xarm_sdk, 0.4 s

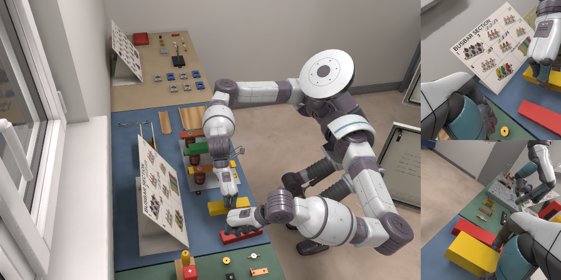R 698 349 81, 1 9 -100, 3 100 9, 25, tips 21 25 153, 22 87 154, 9 54 80. L 717 550 165, 0 0 -100, -91 42 0, 0, tips 30 -55 100, 26 -59 154, 8 -55 93. Base. Camera 988 1241 1262, -17 -73 -66, -98 21 2
right.set_servo_cartesian([697.6, 348.8, 80.5, 174.9, 0.4, 178.3])
right.set_gripper_position(180)
right.move_thumb(21.1, 25.1, 153.1)
right.move_index(22.3, 87.0, 154.2)
right.move_middle(9.1, 54.4, 80.2)
left.set_servo_cartesian([716.7, 550.1, 164.8, -180.0, 0.0, -114.7])
left.set_gripper_position(0)
left.move_thumb(29.8, -54.8, 99.8)
left.move_index(25.9, -59.4, 153.5)
left.move_middle(8.5, -54.6, 92.9)
base.move(0.0, 0.0, 0.0)

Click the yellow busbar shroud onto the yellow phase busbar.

right.set_servo_cartesian([704.9, 278.4, 150.2, 174.9, 0.4, 178.8])
right.set_gripper_position(73)
right.move_thumb(24.3, 54.3, 145.9)
right.move_index(27.2, 59.5, 146.2)
right.move_middle(9.1, 55.4, 78.6)
left.set_servo_cartesian([716.3, 549.7, 165.2, -180.0, 0.1, -114.7])
left.move_thumb(30.3, -54.9, 99.5)
left.move_index(25.7, -59.1, 153.8)
left.move_middle(8.1, -54.8, 92.9)
